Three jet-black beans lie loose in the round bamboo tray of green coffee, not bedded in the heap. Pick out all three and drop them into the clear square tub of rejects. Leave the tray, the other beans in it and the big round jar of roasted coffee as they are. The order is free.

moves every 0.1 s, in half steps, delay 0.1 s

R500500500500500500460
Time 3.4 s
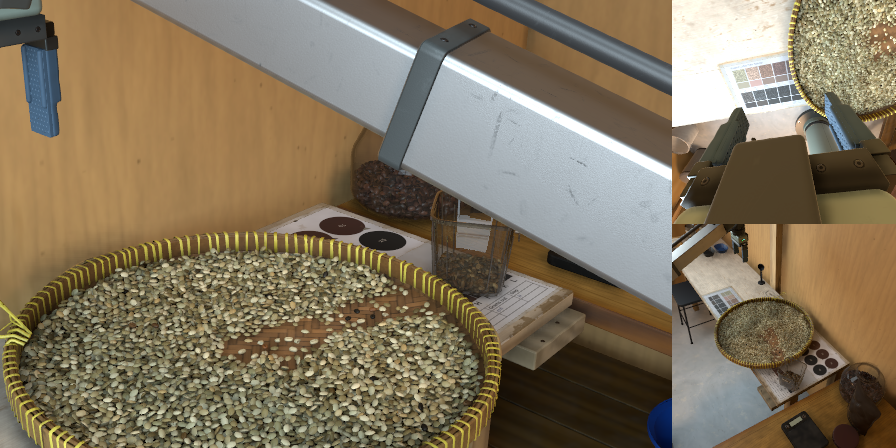C523 R432564435500600500565500576094e453515424

R504504504500500500460
R511508511502502502460
R524518526502502504500
R539528541504502506500
R552538556506504506460
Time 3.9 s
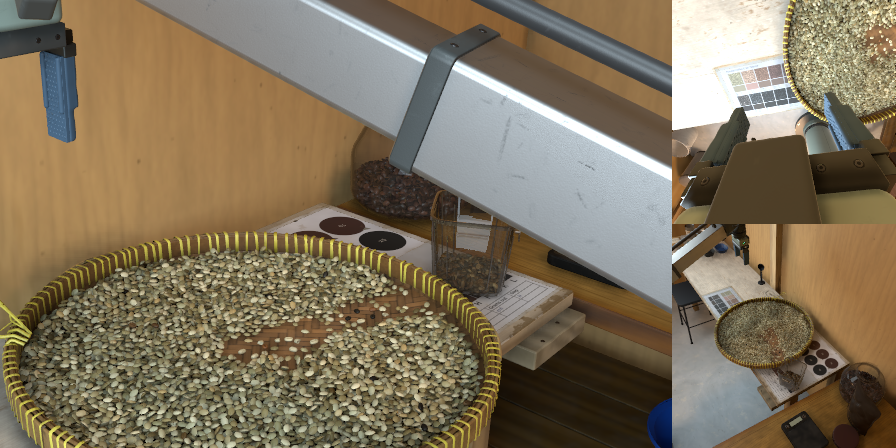C523 R436567439498600501566500575088e457516426

R561544566506506506460
R563548567504504506460
R565550567504504506460
R565552569506504506460
R563550567506504506464
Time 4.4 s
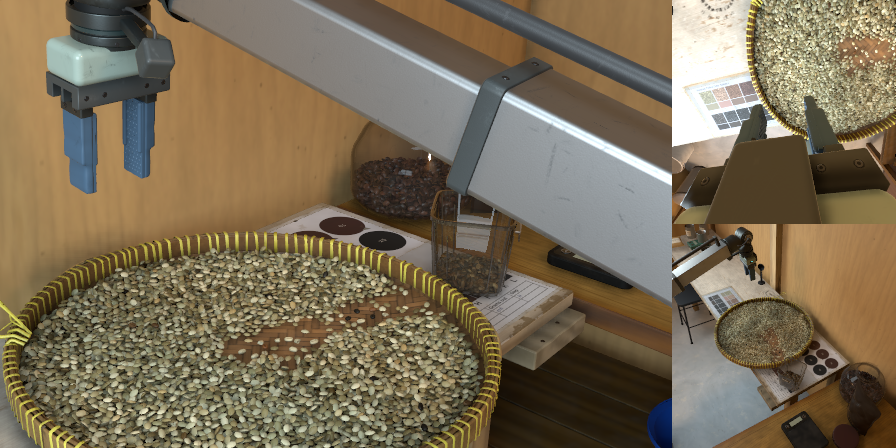C523 R453580457493600507569500572043e475528438

R563552565506504506500
R563554565506504506500
R561552566506504506500
R561554566506504506500
R563556567506506506500
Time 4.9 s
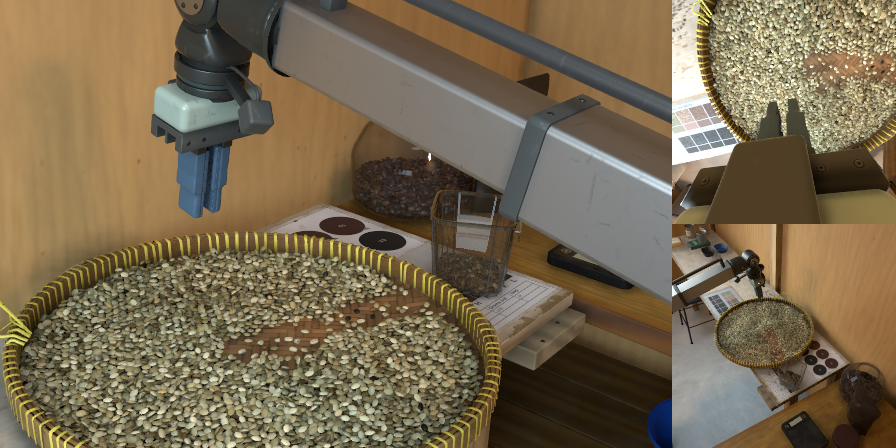C523 R471595475488598513572500570011e494542451

R563556565506506506500
R563558565506504506500
R561558564506504506500
R561558564506504506500
R561558564506504506500
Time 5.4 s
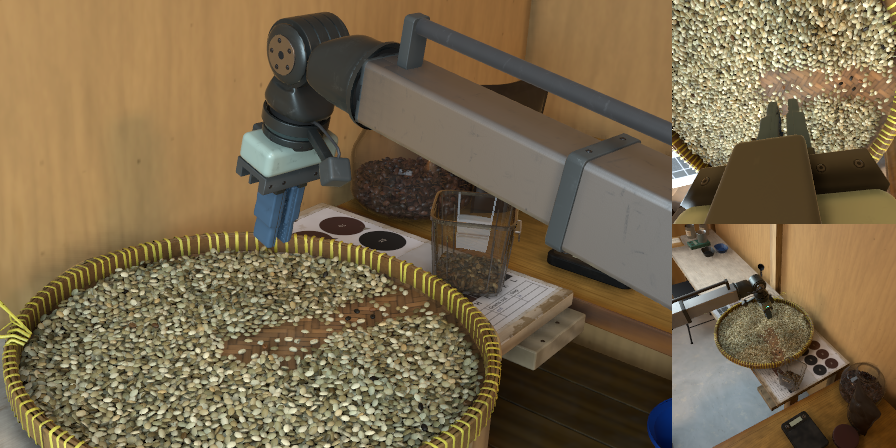C523 R488611494483597519575501566011e513557463

R561562564506504504500
R559562560506504504500
R554562556506504506500
R548558551508504505500
R541554541508504503500
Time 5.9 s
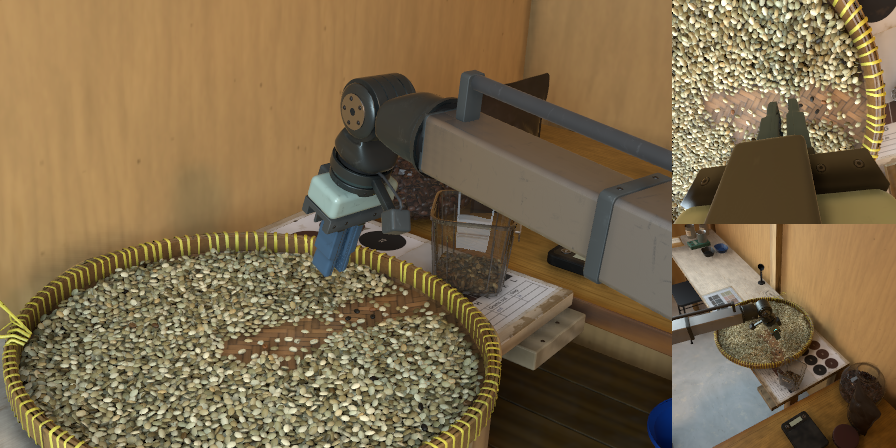C523 R504628510479594525577501564011e529573475

R532546532506506504500
R518536521504504504500
R509524509504502504500
R504512504502502502500
R502504500
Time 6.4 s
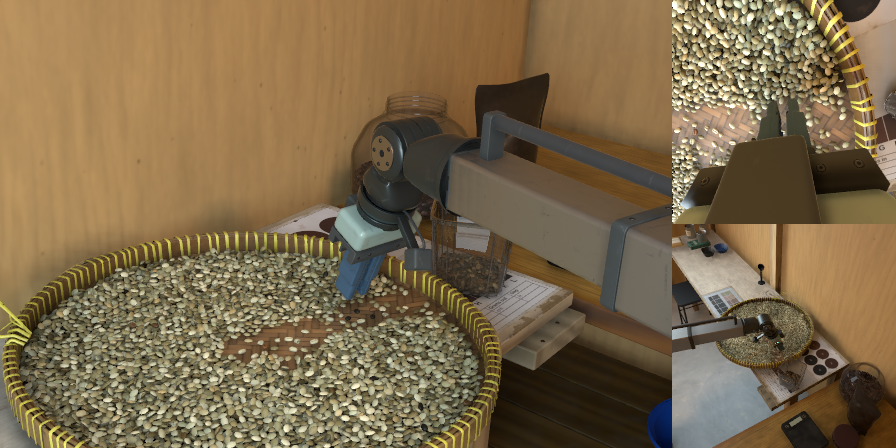C523 R510638516476592530579500561011e537585478

hold
R500500500
hold
R500508500
R500522500502500500500
R502524500
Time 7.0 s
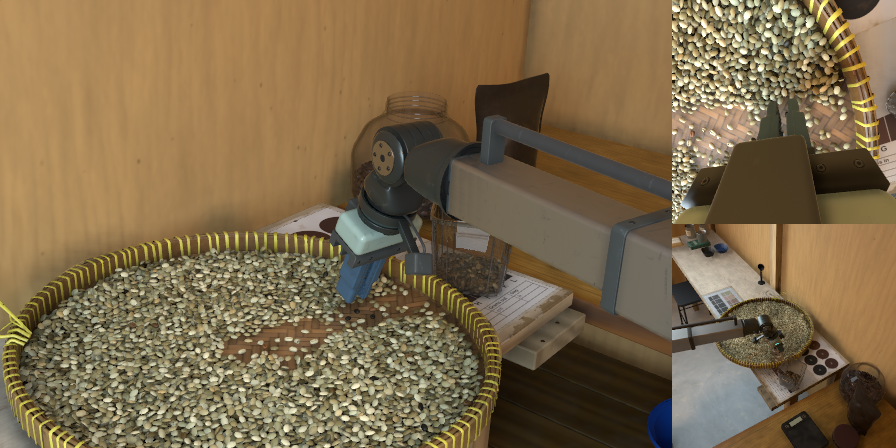C523 R510640517476592531579500561011e537586478

R502518500
R500510500
R500506500
R500504500500500500495
hold
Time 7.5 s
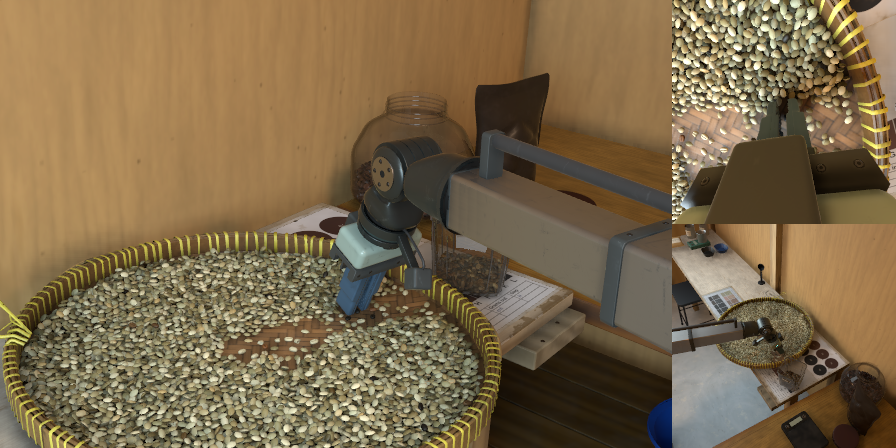C523 R510643517476592531579500561011e537590478

hold
hold
hold
hold
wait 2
R502486502500504500500
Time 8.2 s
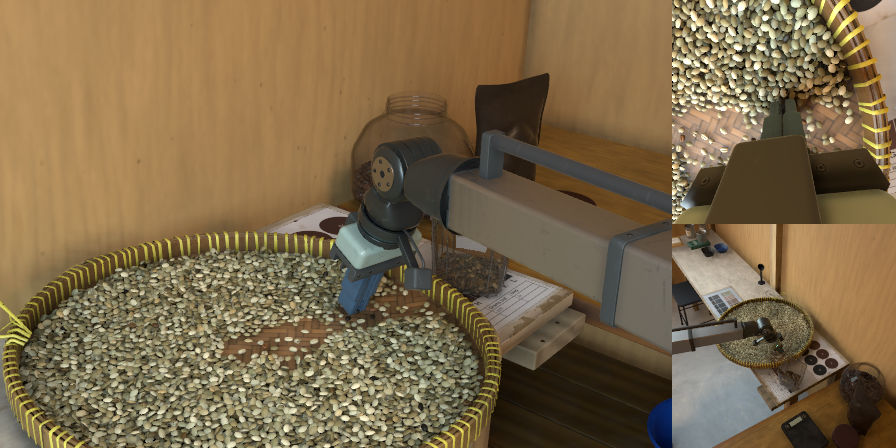C523 R510643517476592531579500561005e537590478

R504466504500506500500
R513436509500510500500
R525412516500516502500
R542408527500518502500
R553418536500516500500
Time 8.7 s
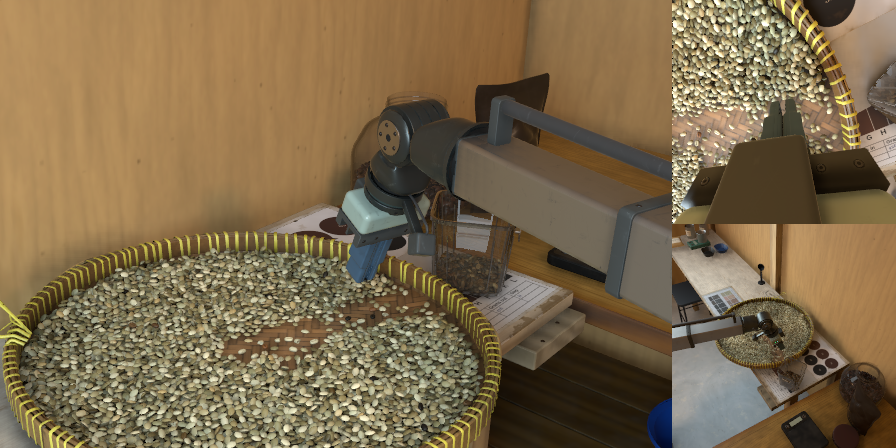C523 R513630519478592533584500554005e539578479

R566430545500516500500
R574444553502518500500
R583462558502518500500
R587482558500516500500
R584510556500516500500
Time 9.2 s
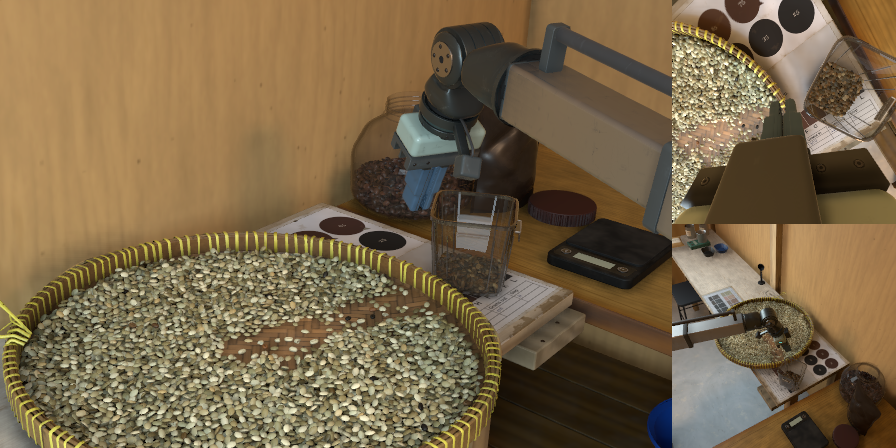C523 R532613532484592537592500540005e553563488

R578534552502518500500
R553550536502518500500
R530554520502516500500
R513542509500512498500
R506526502500508498500
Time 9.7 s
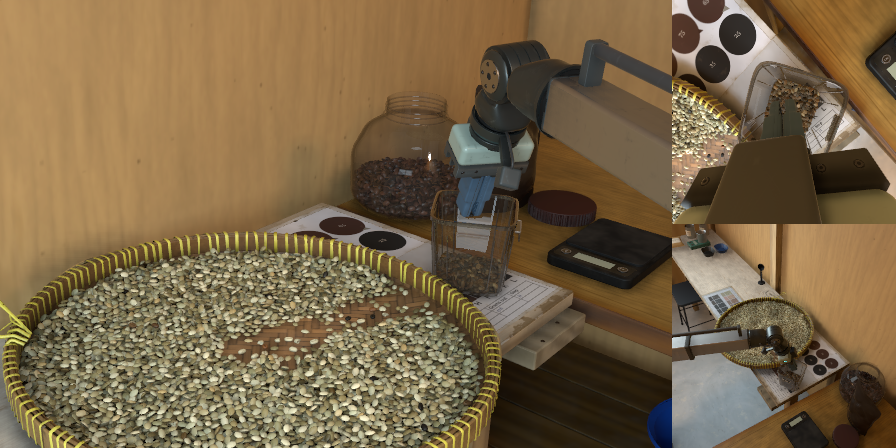C523 R549622543490591540597500525005e565571497

R502512500500504500500
hold
hold
R498500500500500500510
R500500500500500500506
hold
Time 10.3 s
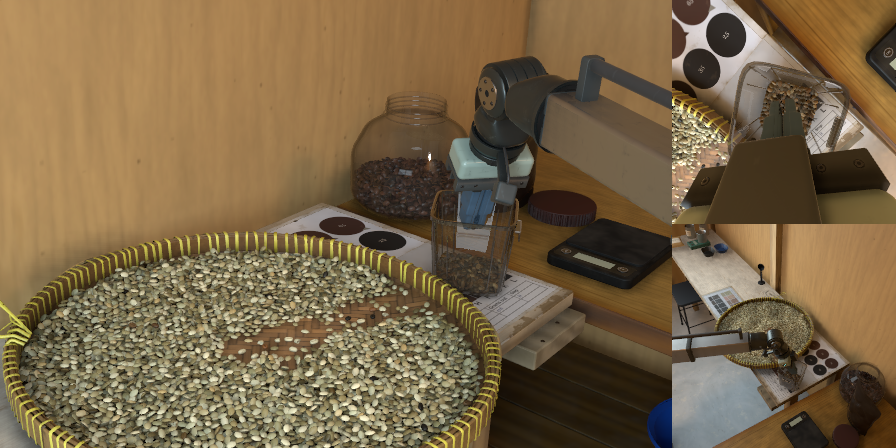C523 R550626543491591540598500521005e565574498

hold
R498496500
R498484498500504500500
R496470494502506500500
R481448481502510500500
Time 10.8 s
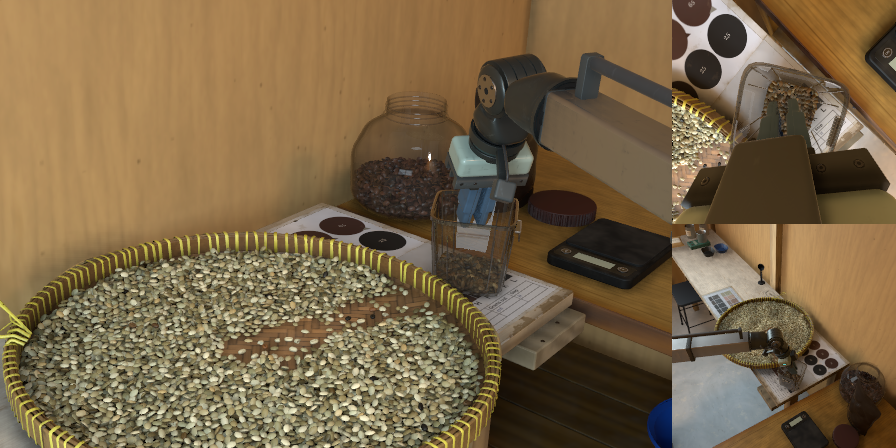C523 R550624543492591540598500519011e564573498

R463434467502516500500
R444446450504518500500
R433476441504516500500
R429502437504516500500
R429522437502518500500
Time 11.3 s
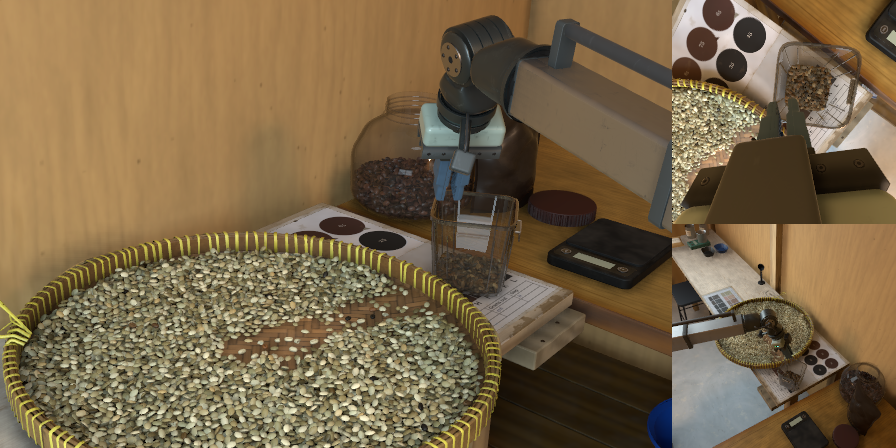C523 R538611533498590543600500506011e551562486

R433540441502516500500
R440556446504516502500
R446574452504516502500
R459580463502516500500
R476572478502516500500
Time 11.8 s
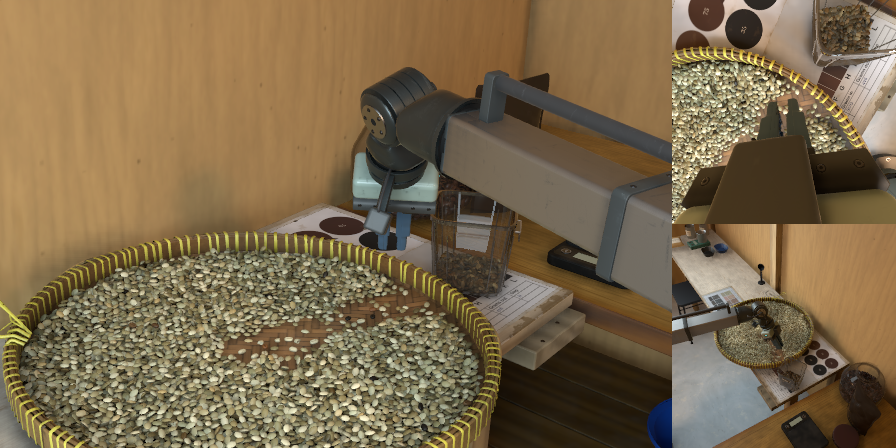C523 R520624517505589546599500490011e533574470

R487560487502516500500
R496542494502514500500
R500526498502508500500
hold
R500504500
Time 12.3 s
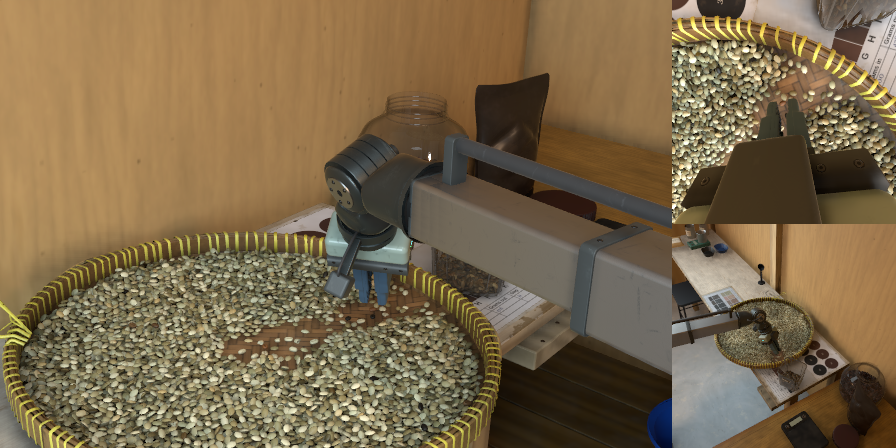C523 R517639514511587547597500477011e526588467

hold
R500500500
hold
hold
hold
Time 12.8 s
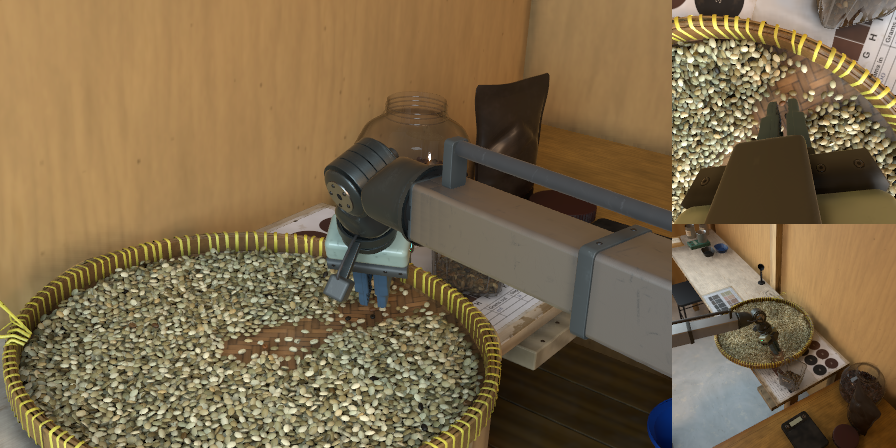C523 R517639514511588547597500477011e526588467

hold
hold
hold
hold
hold
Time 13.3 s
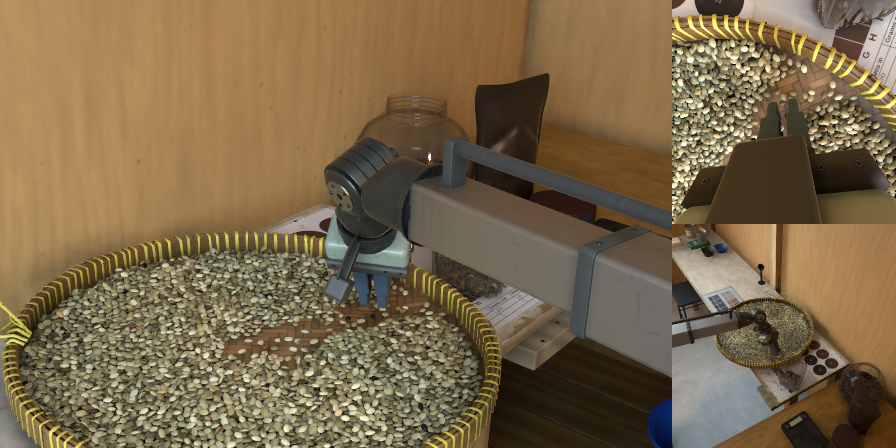C523 R517639514511588547597500477011e526588467

hold
hold
hold
hold
hold
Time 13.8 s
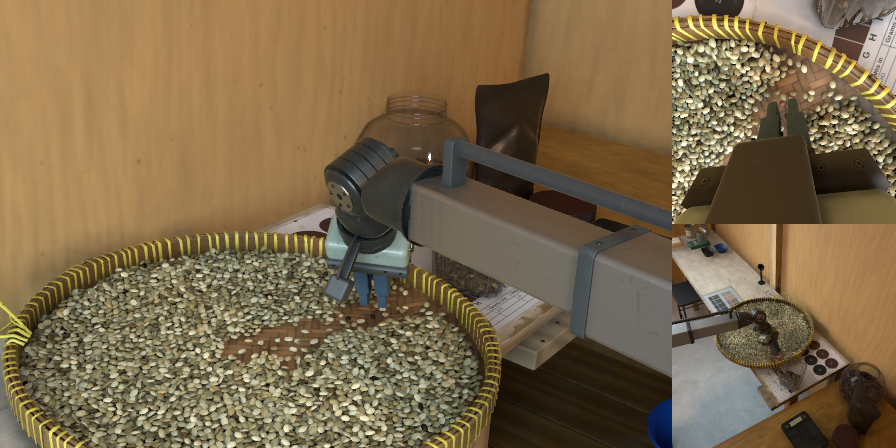C523 R517639514511588547597500477011e526588467

hold
hold
hold
hold
hold
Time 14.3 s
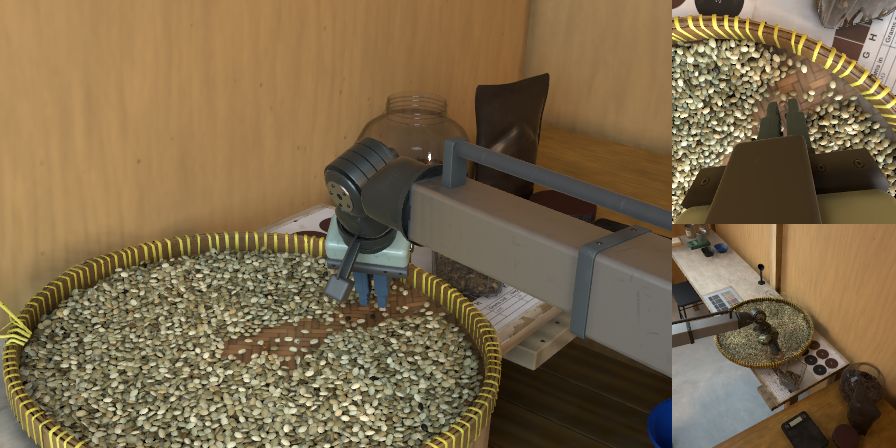C523 R517639514511588547597500477011e526588467

hold
hold
hold
hold
hold
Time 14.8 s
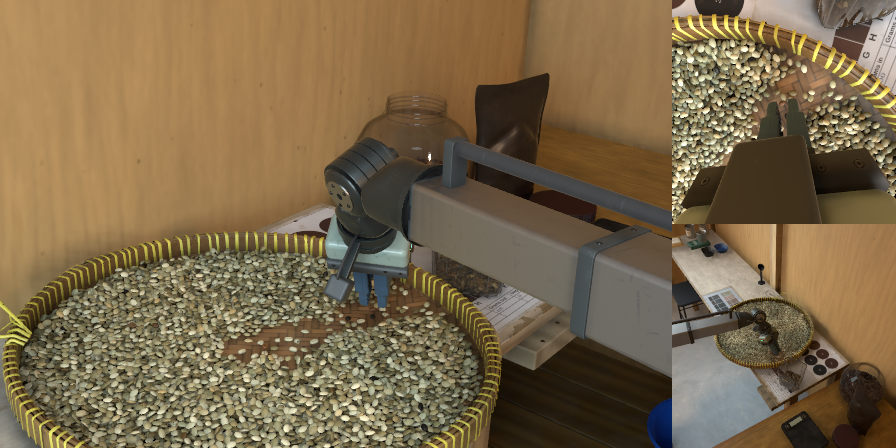C523 R517639514511588547597500477011e526588467

hold
hold
hold
hold
hold
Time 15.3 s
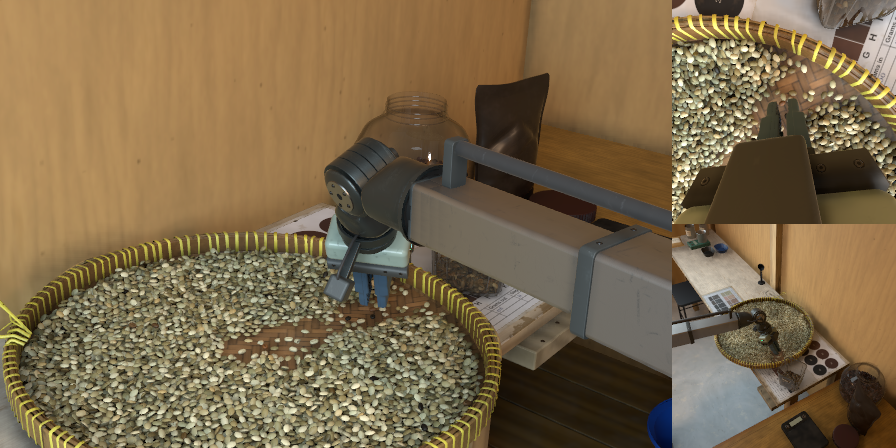C523 R517639514511588547597500477011e526588467

hold
hold
hold
hold
R500510500498502500500
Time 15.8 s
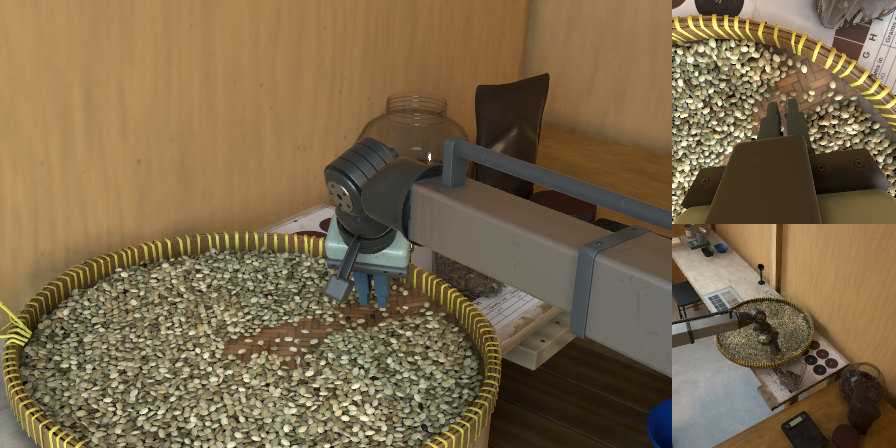C523 R517639514511588547597500477011e526588467

R500520498
R500520500
R500512500
R500506500
R500504500
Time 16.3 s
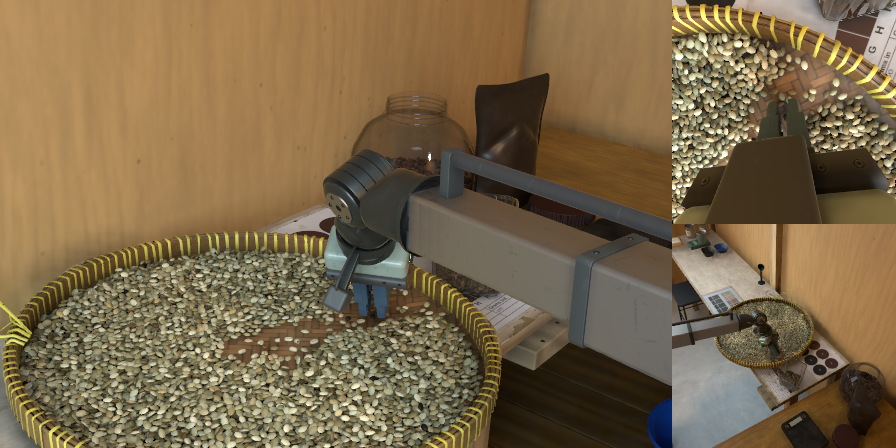C523 R517643514511588546597500476011e526591467

R500502500500500500495
hold
hold
hold
hold
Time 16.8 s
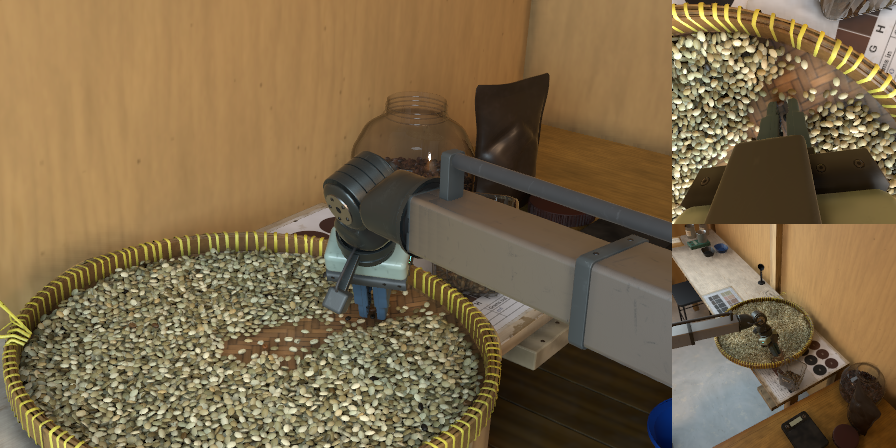C523 R517643514511588546597500476008e526591467

hold
hold
hold
hold
hold
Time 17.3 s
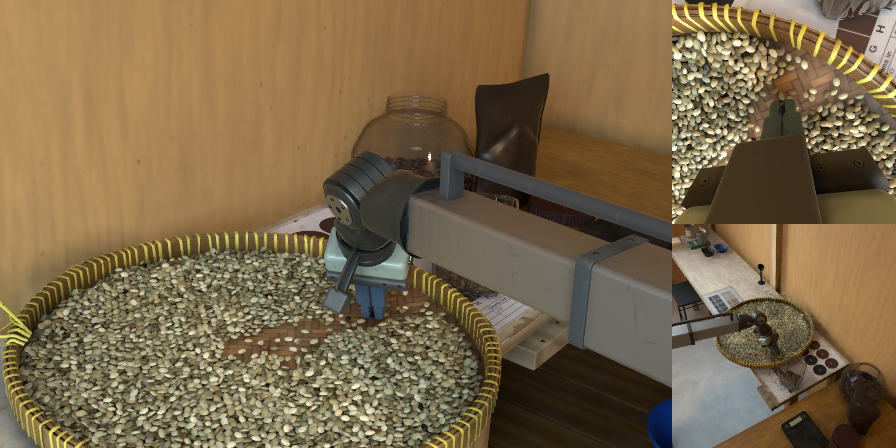C523 R517643514511588546597500476006e526591467

hold
R500484500500498500500
R502464502498496500500
R509436509498494500500
R519414519498494500500
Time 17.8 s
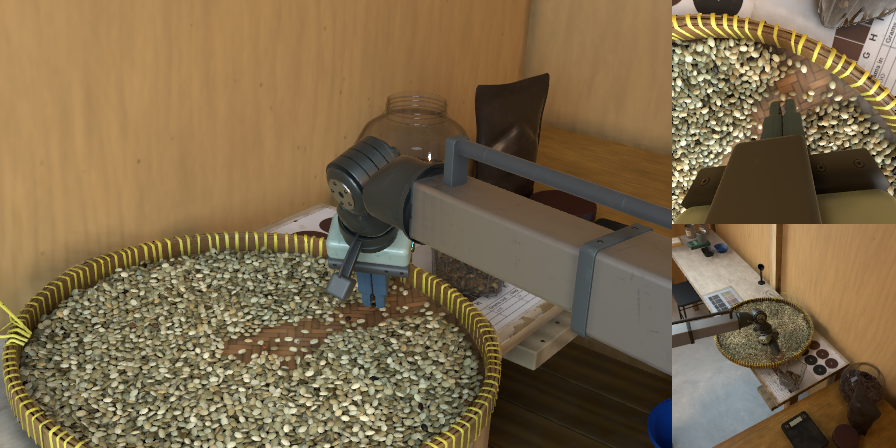C523 R518638514510588546598500478006e527588468

R532406530498492500500
R543414541496492500500
R556428550496492500500
R567444559498492500500
R571464565498492500500
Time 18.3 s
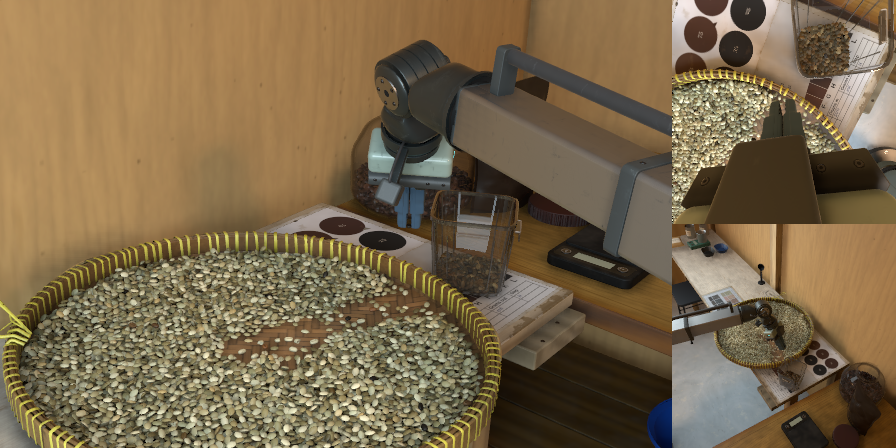C523 R529615524507590544599500486006e537567477

R575484569498492500500
R573512567498492500500
R567538559498492500500
R545552541498492500500
R526556524498492500500
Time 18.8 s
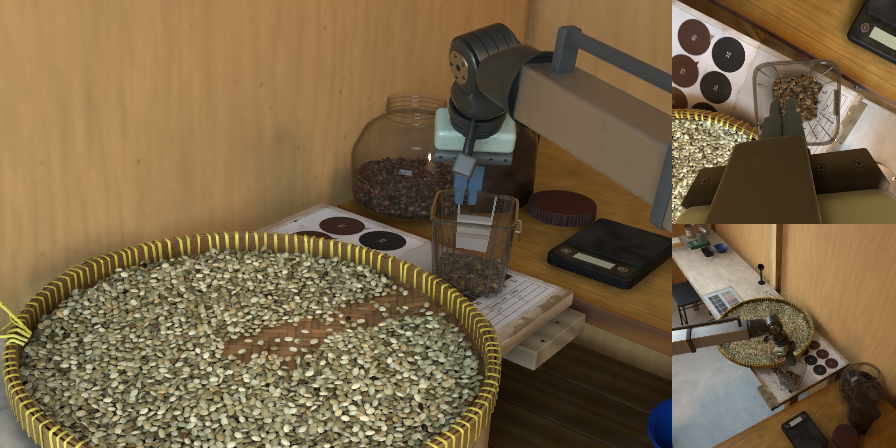C523 R548617542503591542600500493006e556566494

R509542509
R504526502498498500500
R502514500498498500500
R500504500
hold
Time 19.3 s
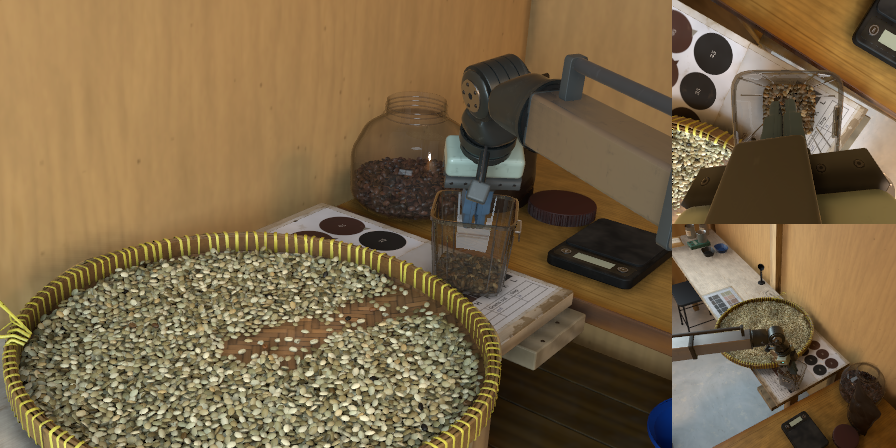C523 R550625544501591541600500497006e560574498

hold
hold
hold
hold
hold
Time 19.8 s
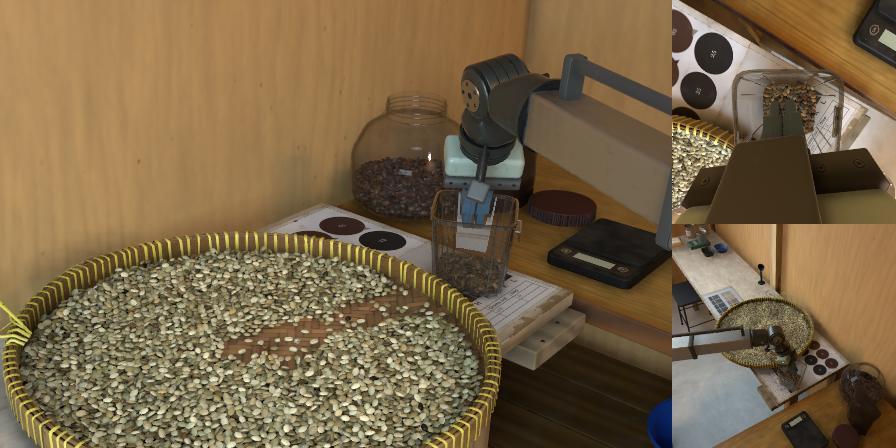C523 R550625544501591541600500497006e560574498

hold
hold
hold
hold
hold
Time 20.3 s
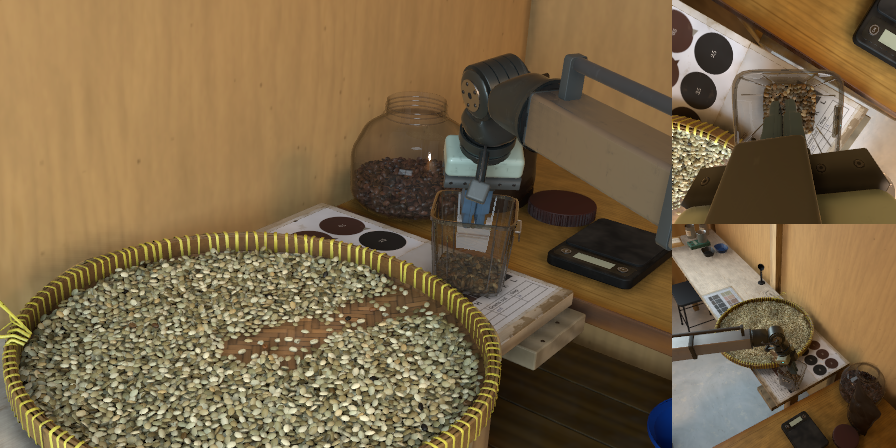C523 R550625544501591541600500497006e560574498

hold
hold
hold
hold
hold
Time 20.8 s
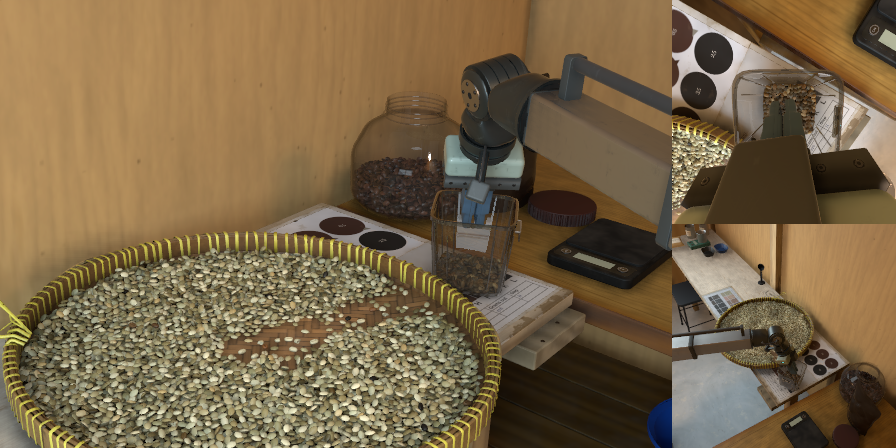C523 R550625544501591541600500497006e560574498

hold
hold
hold
hold
hold
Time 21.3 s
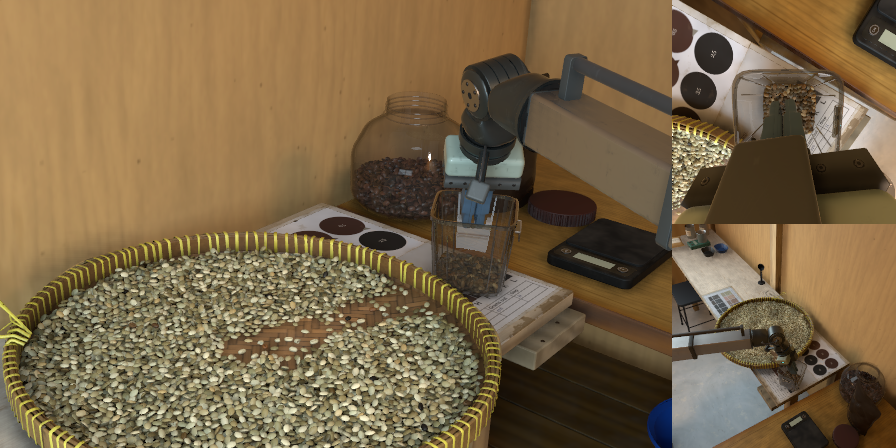C523 R550625544501591541600500497006e560574498

hold
hold
hold
hold
hold
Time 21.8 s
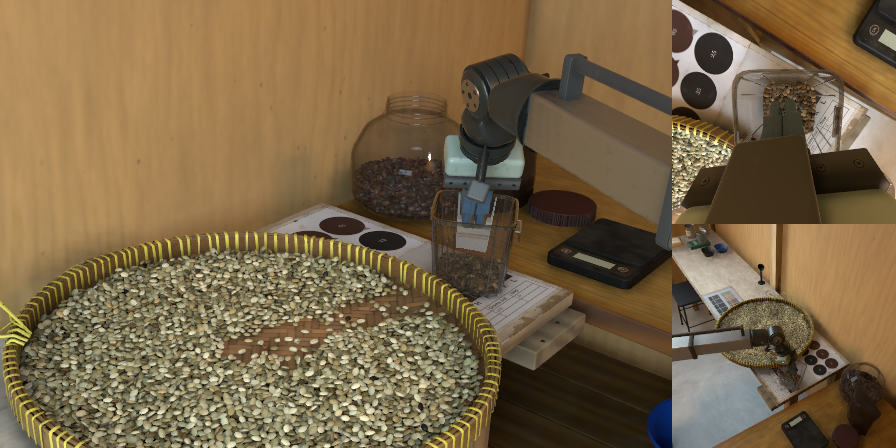C523 R550625544501591541600500497006e560574498

hold
hold
hold
hold
hold
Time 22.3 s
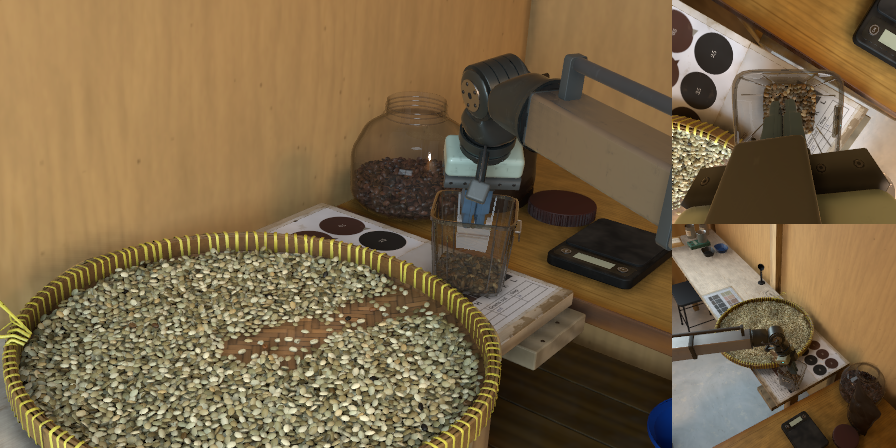C523 R550625544501591541600500497006e560574498

hold
hold
hold
hold
hold
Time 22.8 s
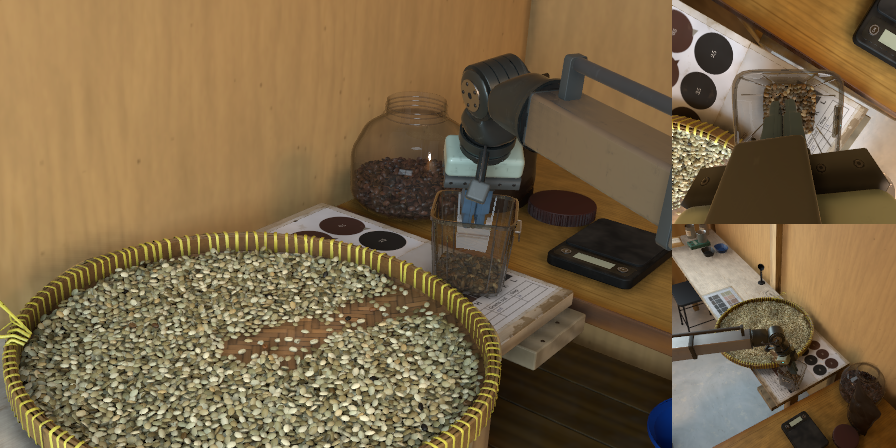C523 R550625544501591541600500497006e560574498

hold
hold
hold
hold
hold
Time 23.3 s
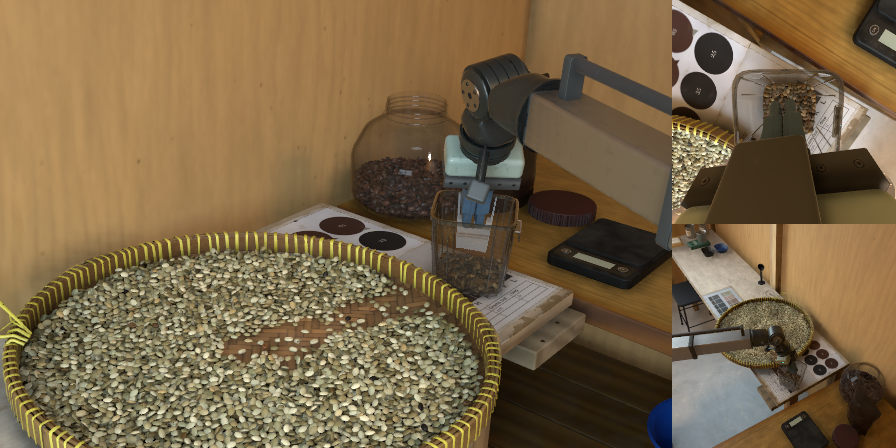C523 R550625544501591541600500497006e560574498

hold
hold
R500500500500500500510
R500500500500500500507
hold
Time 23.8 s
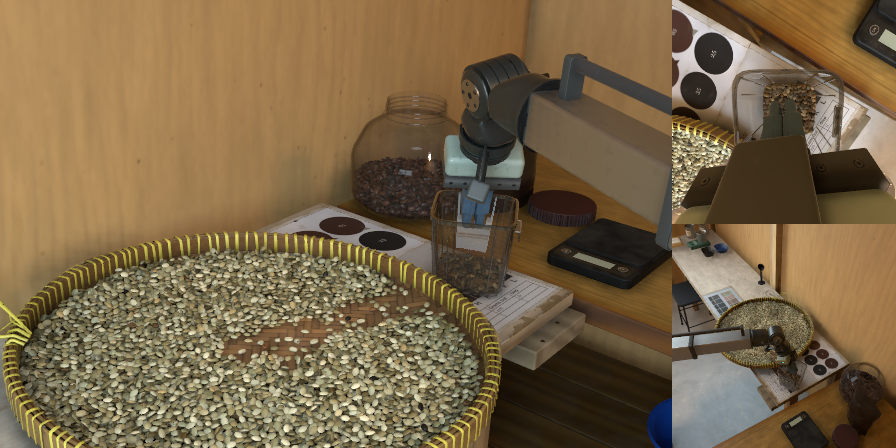C523 R550625544501591541600500497006e560574498

hold
R500496500
R498482498502498500500
R489464493502496500500
R470444478502494500500
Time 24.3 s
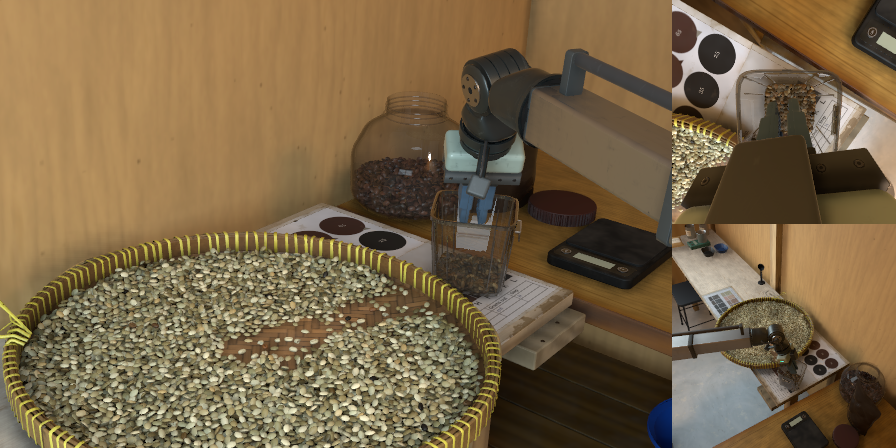C523 R550622543501591541600500498013e560572497

R449438462502492500500
R430458445504492500500
R419488438504492500500
R417512438502492500500
R419530440502492500500
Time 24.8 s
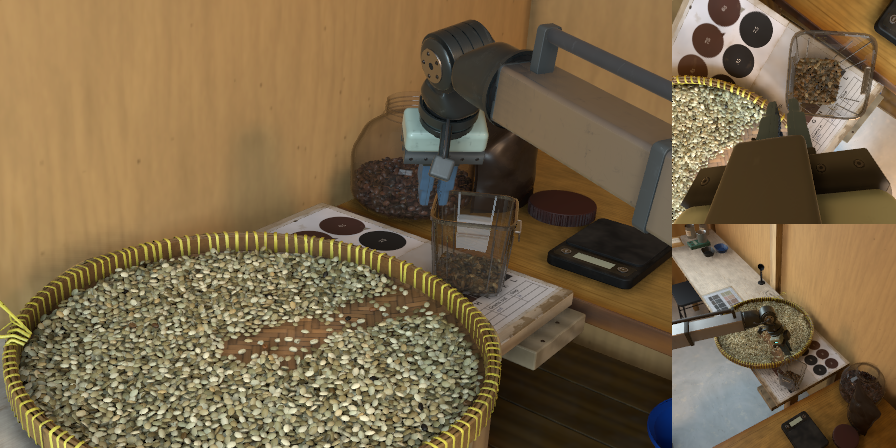C523 R533613530498590544600500506013e548563485

R421544442504492500500
R426556443504492502500
R436566451502492502500
R447572458502492500500
R462568471502492500500
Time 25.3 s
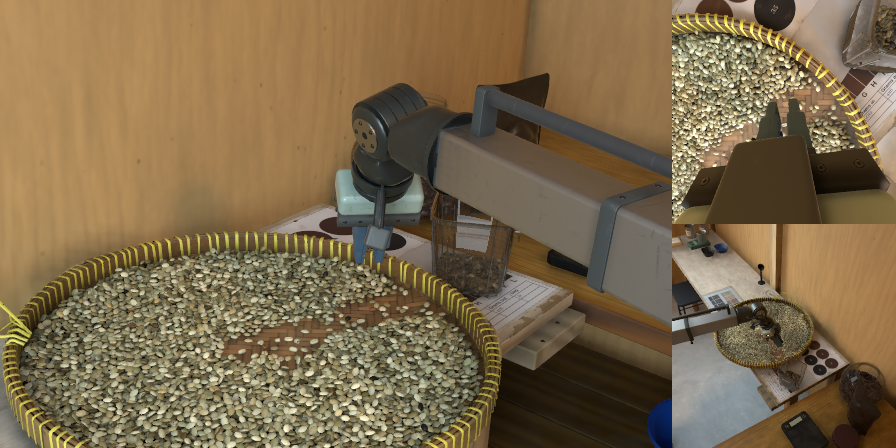C523 R513627515494589546599499513013e532575470

R479558482502492502500
R491538493502494502500
R496524498
R498510500500498500500
hold
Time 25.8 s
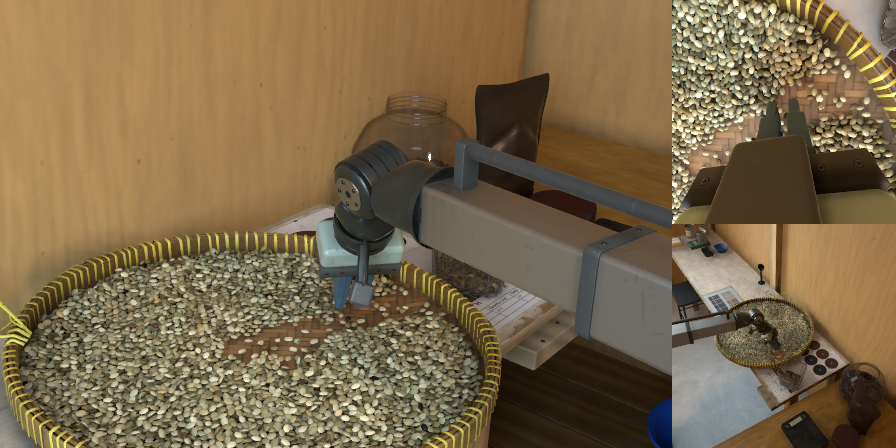C523 R508639512492588547598500518013e529588465

hold
hold
hold
hold
hold
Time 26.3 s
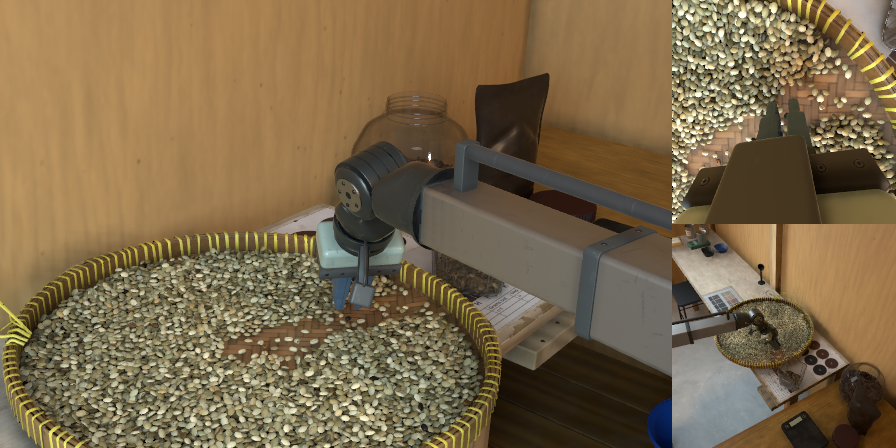C523 R508639512491588547598500518013e529588465

hold
hold
hold
hold
hold
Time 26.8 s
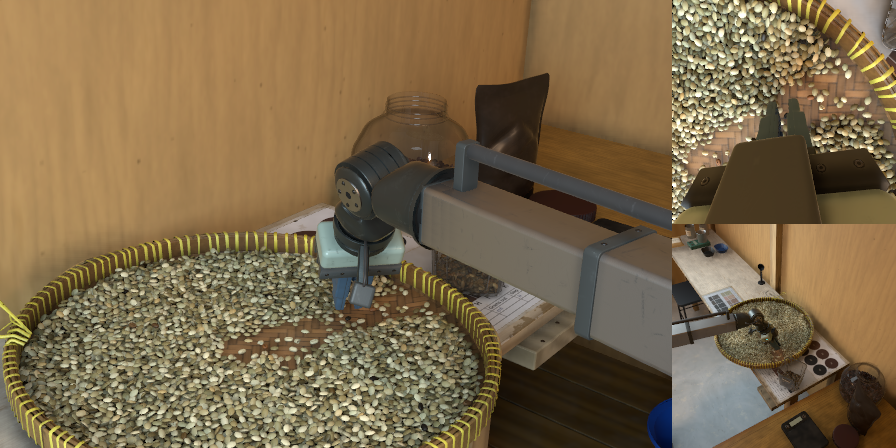C523 R508639512491588547598500518013e529588465

hold
hold
hold
hold
hold
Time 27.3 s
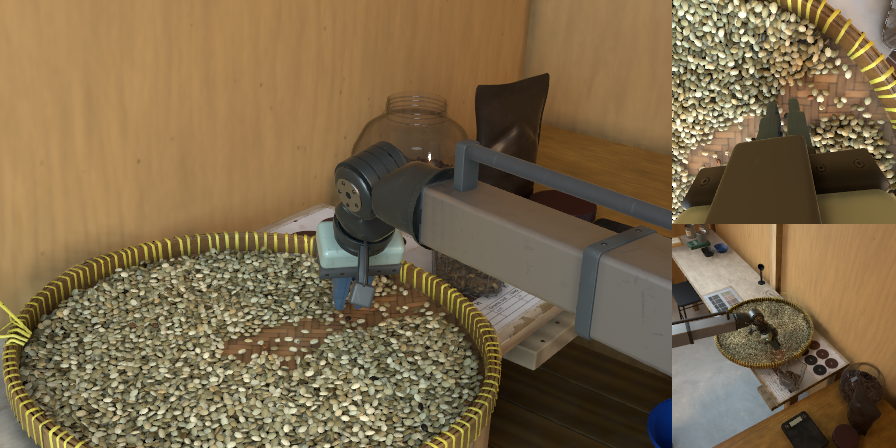C523 R508639512491588547598500518013e529588465

hold
hold
hold
hold
hold
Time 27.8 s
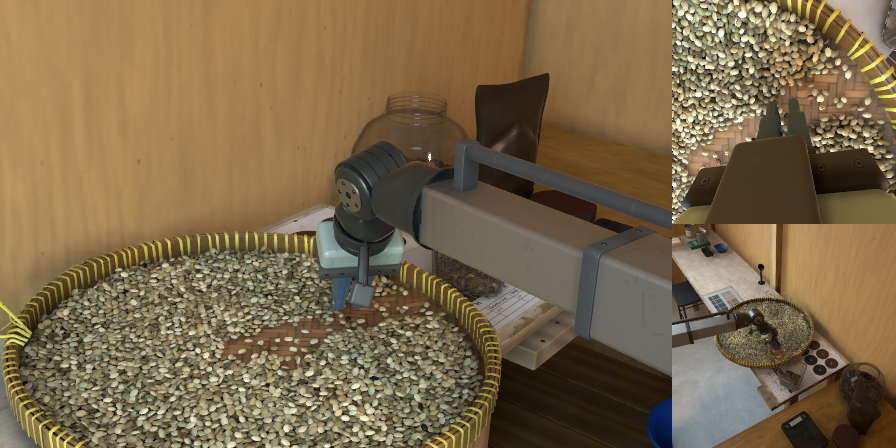C523 R508639512492588547598500518013e529588465

hold
hold
hold
hold
hold
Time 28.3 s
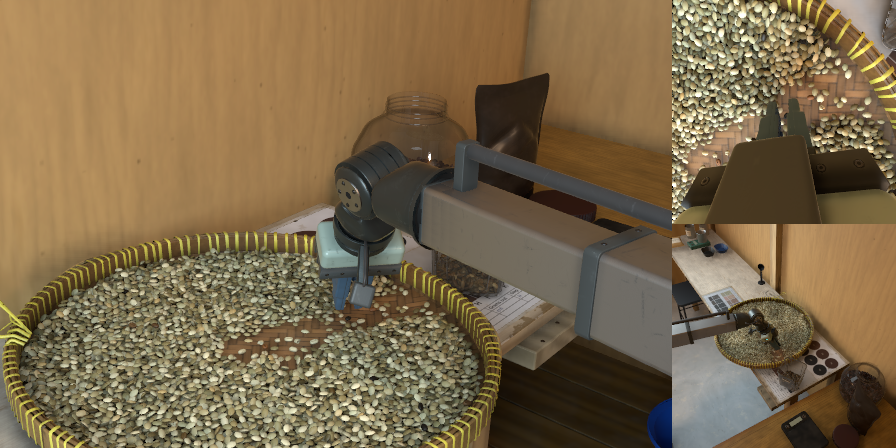C523 R508639512492588547598500518013e529588465

hold
hold
hold
hold
hold
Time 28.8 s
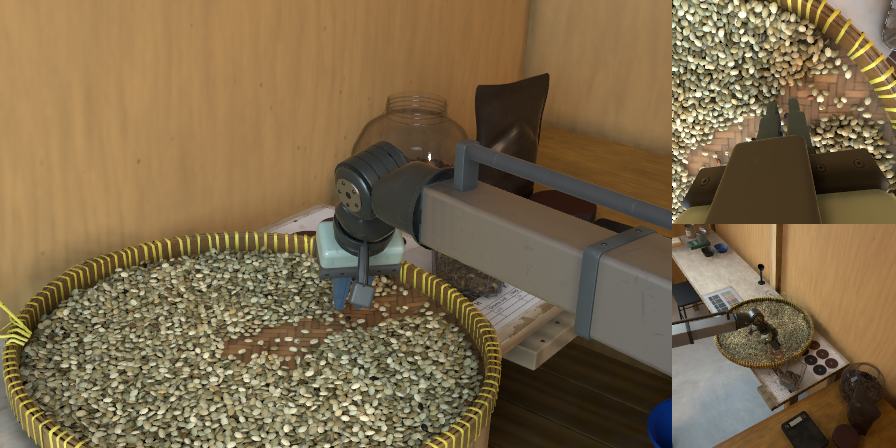C523 R508639512492588547598500518013e529588465

hold
hold
R500510500
R500518500
R500518500
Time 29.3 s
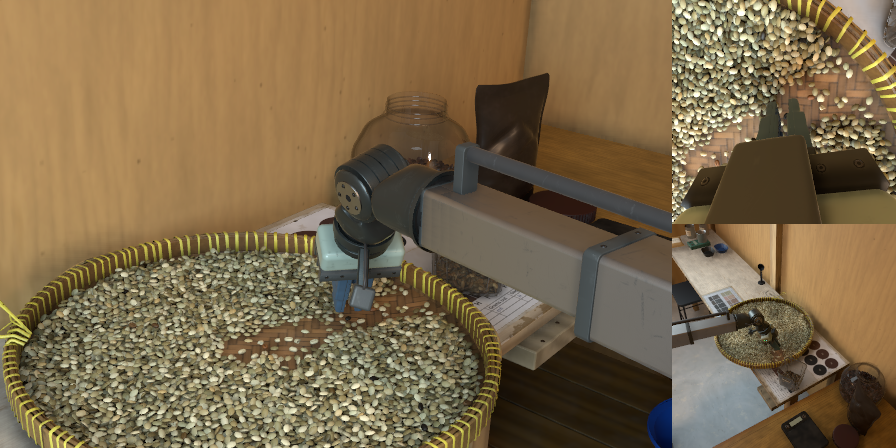C523 R508641512492588547598500518013e529589465

R500512500
R500506500
R502502500
R508500501
R512500501498500500500
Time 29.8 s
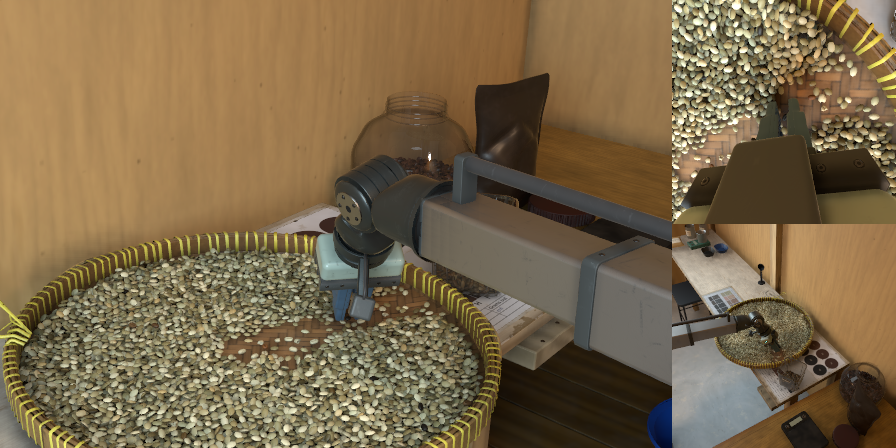C523 R509643512492588547598500518013e529591465

R512502503490500499500
R512502503482500497500
R512502505480500496500
R510502503480500496500
R504502502
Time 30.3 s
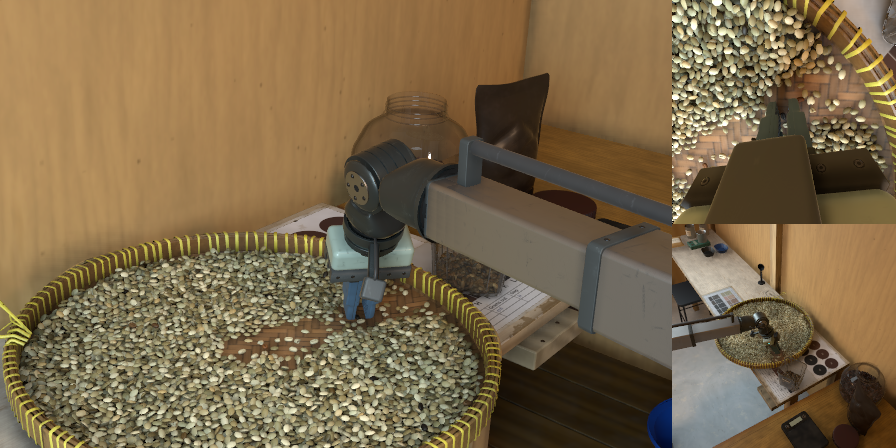C523 R512643513494593535598500518013e531589471

R498502502
hold
R500500500500500500494
R500500500
hold
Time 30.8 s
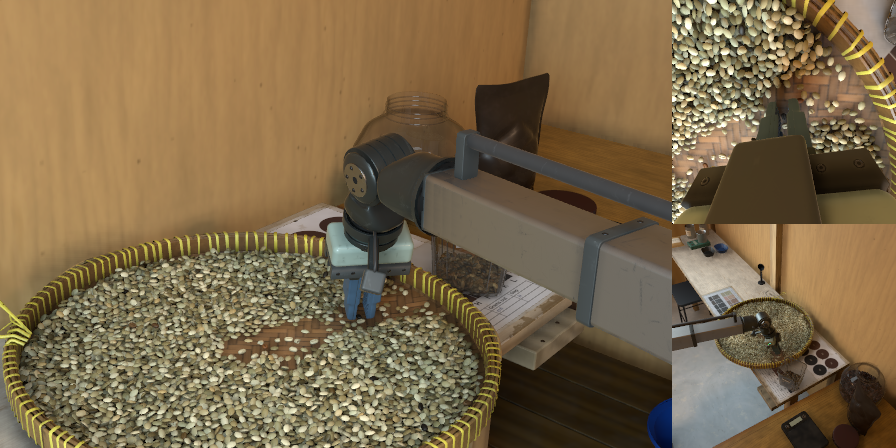C523 R512644513494594532598500518013e530589474

hold
hold
hold
hold
hold
